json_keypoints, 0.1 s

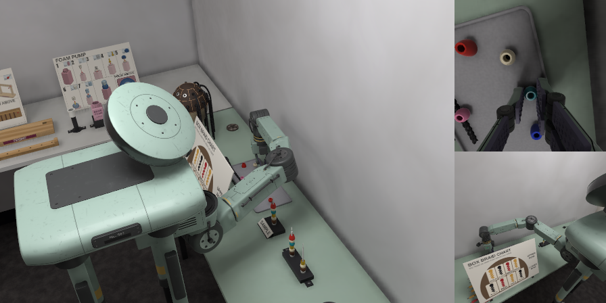R 646 462 808, 0 0 -100, 96 -27 0, 16. Base. Camera -27 -1117 2096, 26 78 -57, 93 -37 -9
{"arm": {"points": [645.2, 462.8, 928.0, 628.2, 467.2, 807.9, 662.9, 457.5, 808.1]}, "base": [0.0, 0.0, 0.000]}

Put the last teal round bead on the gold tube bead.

{"arm": {"points": [645.2, 462.8, 933.5, 635.9, 465.1, 813.5, 655.2, 459.7, 813.6]}}
